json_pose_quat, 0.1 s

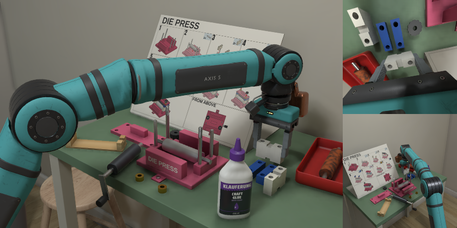R 701 -582 52, -1 0 -100, 24 97 0, 68. Camera -274 -767 578, 82 40 -41, 43 -90 -1
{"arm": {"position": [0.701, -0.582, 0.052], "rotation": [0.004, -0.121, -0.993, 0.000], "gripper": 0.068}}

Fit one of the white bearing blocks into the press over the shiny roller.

{"arm": {"position": [0.664, -0.576, 0.105], "rotation": [0.004, -0.039, -0.999, -0.001], "gripper": 0.059}}
